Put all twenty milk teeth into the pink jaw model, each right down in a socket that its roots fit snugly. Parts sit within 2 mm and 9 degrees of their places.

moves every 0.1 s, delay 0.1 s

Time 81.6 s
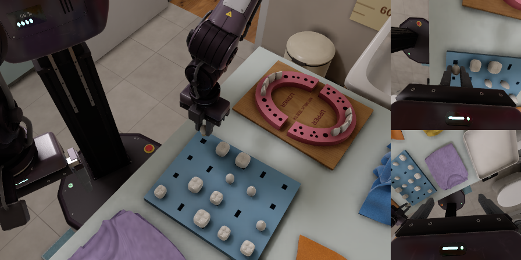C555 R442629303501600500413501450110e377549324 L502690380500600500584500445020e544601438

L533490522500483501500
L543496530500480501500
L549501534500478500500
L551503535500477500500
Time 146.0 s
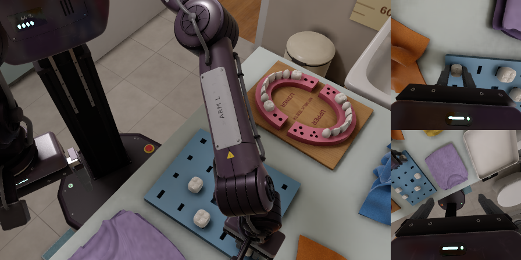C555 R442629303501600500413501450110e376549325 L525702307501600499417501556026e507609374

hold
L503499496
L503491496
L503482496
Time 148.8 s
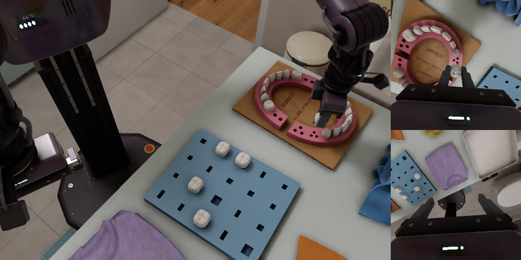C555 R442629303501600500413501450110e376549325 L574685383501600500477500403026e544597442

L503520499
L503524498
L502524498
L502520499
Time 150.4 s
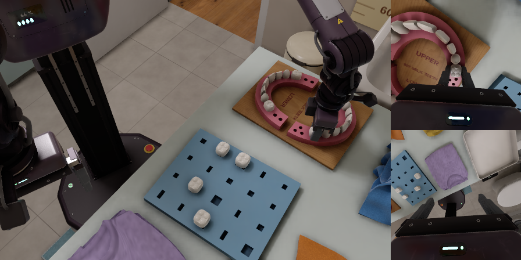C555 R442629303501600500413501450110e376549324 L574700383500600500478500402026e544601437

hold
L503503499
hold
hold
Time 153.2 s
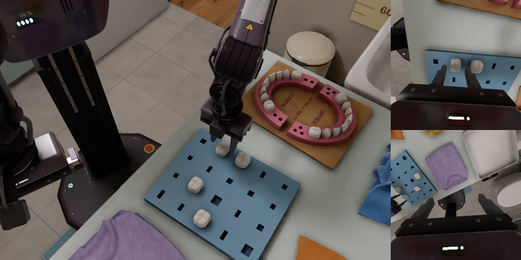C555 R442629303501600500413501450110e377549324 L513695371500600500583500444045e543602434

L501518499
L501516499
L502511499
L502507500
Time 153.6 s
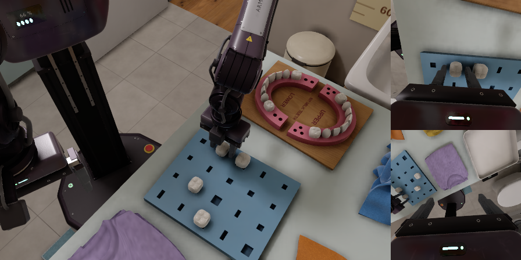C555 R442629303501600500413501450110e377549324 L513702371500600500583500444045e543605432

L501504499
hold
hold
L501502499501500501460
L501502499501500501460
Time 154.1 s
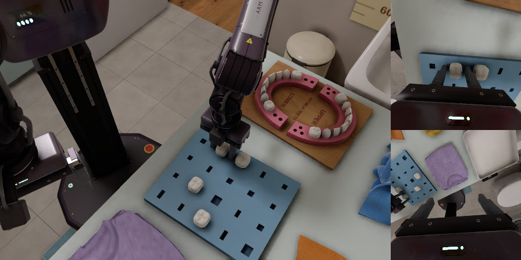C555 R442629303501600500413501450110e376549324 L513702371500600500583500444045e543605432

L502502499500500500460
L502502499
L501502499500500500460
hold
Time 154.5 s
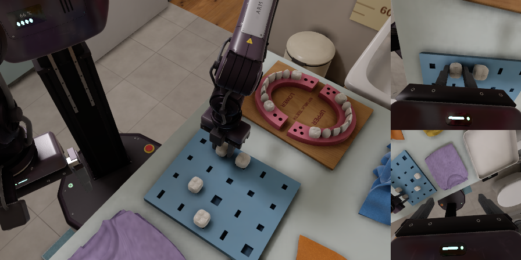C555 R442629303501600500413501450110e377549324 L514702371500600500583500444030e543605432

L501501499
L501497499
L501490499e501491499
L501482499e501488499
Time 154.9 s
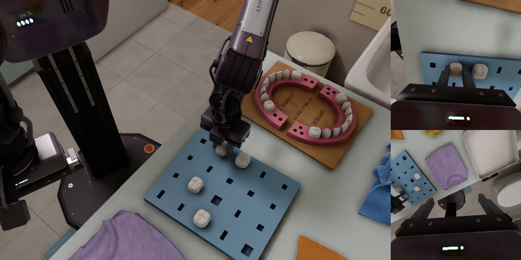C555 R442629303501600500413501450110e377549324 L513700371500600500583500444029e543605432

L502476500500499501500e501485502
L505475502500495501500
L509478505501491500500
Re479497502 L516484509501483500500e501485512
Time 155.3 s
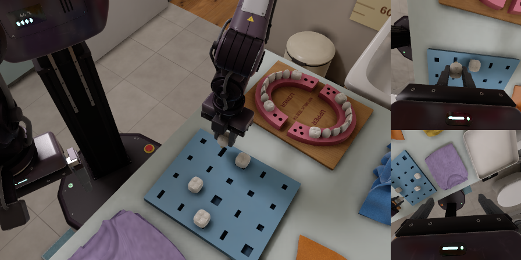C555 R442629303501600500413501450110e376549324 L514689372500600500586500448029e544600435

L523490513500476501500e501488519
L531496517500472501500e499494527
L536501521500469500500e498497530
L537503522500467500500
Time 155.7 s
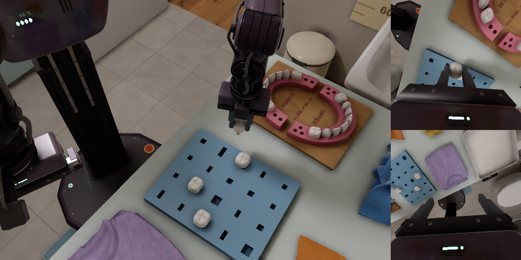C555 R442629303501600500413501450110e377548324 L525685379500600500599500484029e543597445

L536503522501467500500
L536502522501467500500
L536502521500468500500
L532503519500471500500
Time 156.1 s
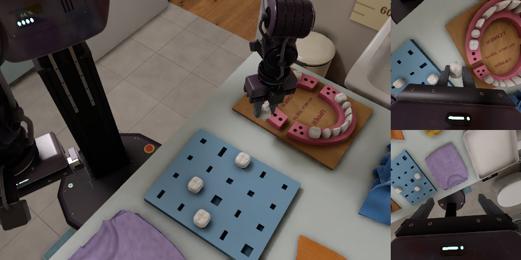C555 R442629303501600500413501450110e376549324 L541685390500600500594500534029e541597456

L527503517500474500500
L520503512500480500500
L513503506500488500500
L508502502501494500500
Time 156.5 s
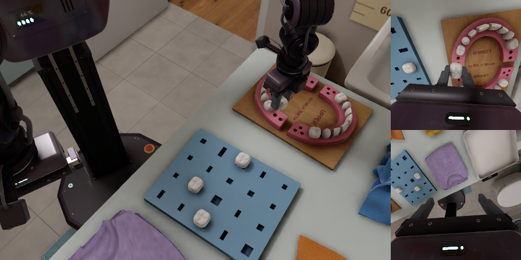C555 R442629303501600500413501450110e376549324 L551685397500600500576500565029e539597463

L504502500
hold
hold
hold
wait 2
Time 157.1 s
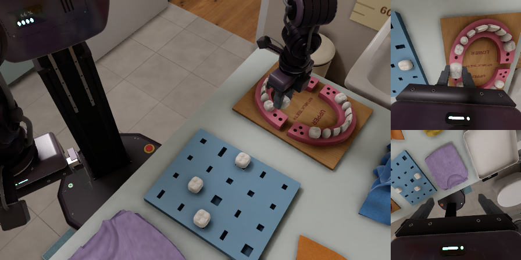C555 R442629303501600500413501450110e376549324 L552685397500600501574499567029e539597463

L502502499
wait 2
L502511499
L502519499
L502523499499500501500
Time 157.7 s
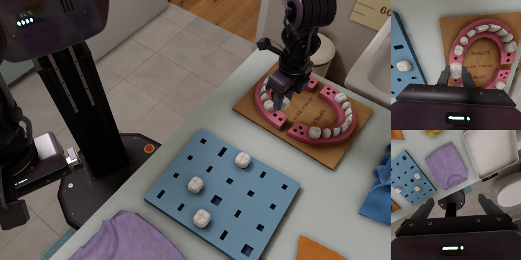C555 R442629303501600500413501450110e376549324 L552688398500600501574499567029e539598462

L502522499
L502519499
L502516499
L502514499
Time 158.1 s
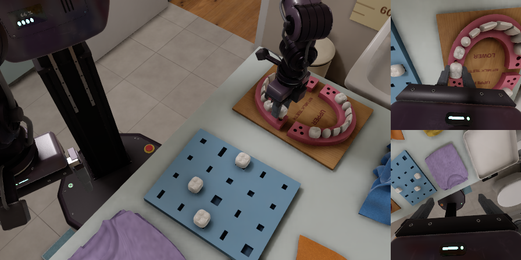C555 R442629303501600500413501450110e376549324 L552696397500600500574500567029e540599461

L501513499
L502511499
L502510499
L502507499
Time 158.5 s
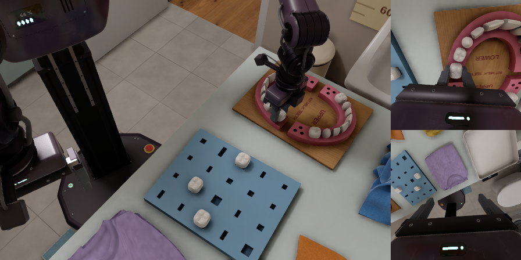C555 R442629303501600500413501450110e376549324 L552700397500600500574500567029e540600459

hold
hold
L502505499500500500516
hold
hold
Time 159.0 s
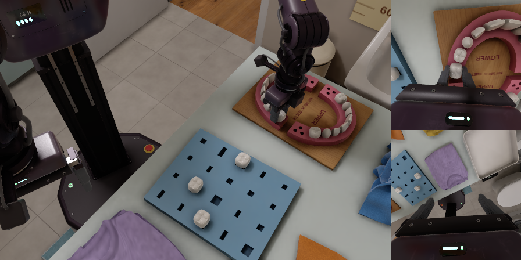C555 R442629303501600500413501450110e377549324 L552700397500600500574500567029e541600459

L502505499500500501500
hold
hold
L502497500
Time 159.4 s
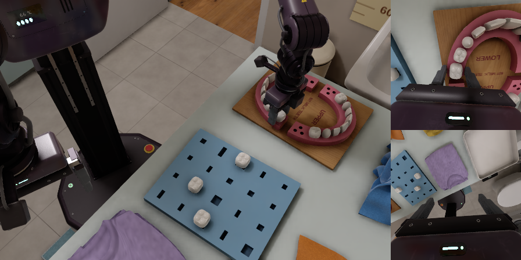C555 R442629303501600500413501450110e377549324 L552701397500600500574500567045e541600458

L502486500
L499478497500502500500
L494477493500505500500
L488481487500511501500
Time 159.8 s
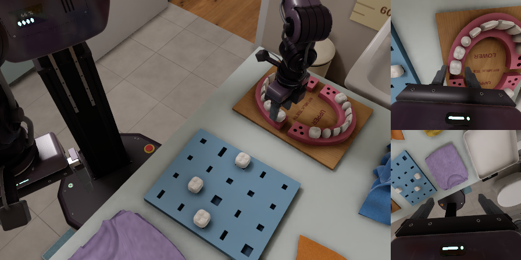C555 R442629303501600500413501450110e376549324 L552695397500600500575500566045e540599461

L479488479501517501500
L471495471501522500500e506495482
L464500464500526500500e507494473
L460503460500527501500e507496464
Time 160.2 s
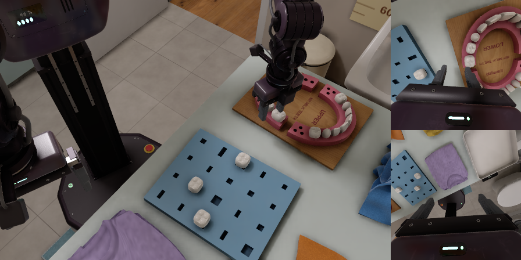C555 R442629303501600500413501450110e376548324 L542688389500600500589499546045e541598456

L459505461500527501500e505498458
L459506461500527501500e502499454
L459507460500528501500e499497448
Re479498501 L458508460500528500500e494499446
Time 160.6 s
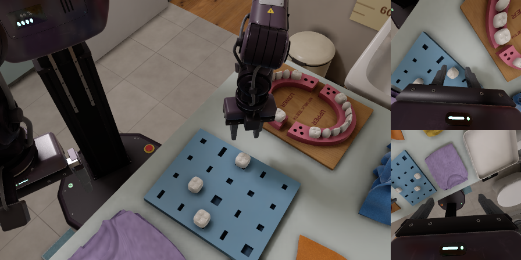C555 R442629303501600500413501450110e377549324 L524689371500600500600500505045e544598437

L458508460500527500500e490499446
L460509463500526501500
L466509468500524501500
L474507475500519501500
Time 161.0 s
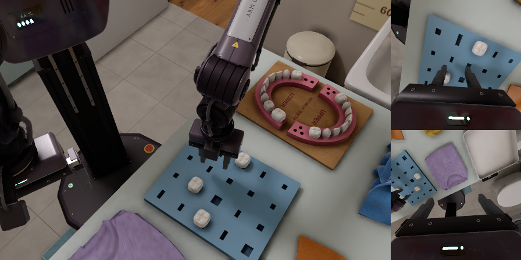C555 R442629303501600500413501450110e376549324 L505692354500600501593500464045e540599414

L483506482499513500500
L492505489499507500500
L498503495
hold
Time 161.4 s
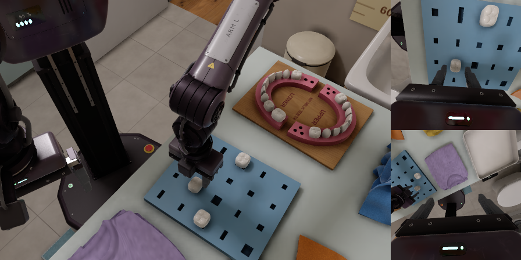C555 R442629303501600500413501450110e377549324 L496694346501600500583500444045e536601404

L501502499500500501500
hold
L501502499
L501505499
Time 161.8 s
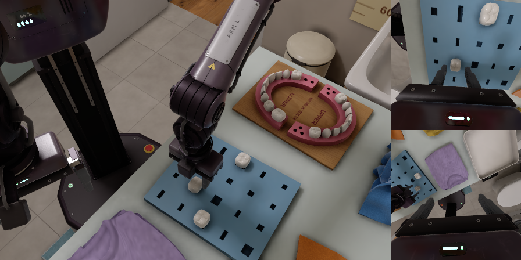C555 R442629303501600500413501450110e377549324 L496694346500600500583500444045e536601404

L500511499
L500516499
L501518499
L502517499
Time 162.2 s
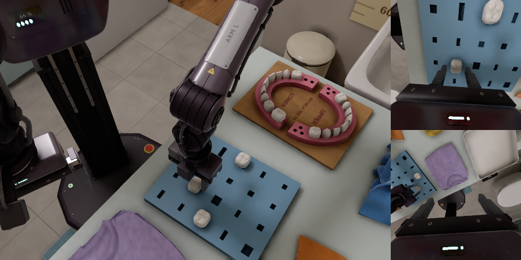C555 R442629303501600500413501450110e377549324 L496697346500600500583500444045e535602403

L502514499
L501509499
hold
hold
